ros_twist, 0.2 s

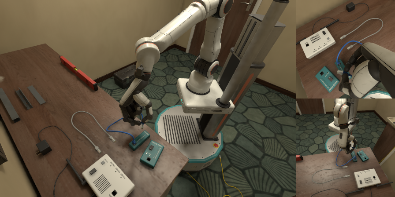R 457 434 888, -44 50 -74, 84 -7 -54, 0, tips 25 51 154, 26 80 157, 9 63 92, -14 60 82, -31 59 74. Camera 480 824 1402, -7 -73 -68, -100 3 7

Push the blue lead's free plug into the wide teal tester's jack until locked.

twist: {linear: {x: 0.002, y: 0.063, z: 0.009}, angular: {x: -0.17, y: 0.39, z: -0.55}}
gripper: {position: 0.001}
thumb: {thumb_x: 0.000, thumb_y: 0.000, thumb_z: 0.000}
index: {index_x: 0.000, index_y: 0.000, index_z: 0.000}
middle: {middle_x: 0.000, middle_y: 0.000, middle_z: 0.000}
ring: {ring_x: 0.000, ring_y: 0.000, ring_z: 0.000}
little: {little_x: 0.000, little_y: 0.000, little_z: 0.000}
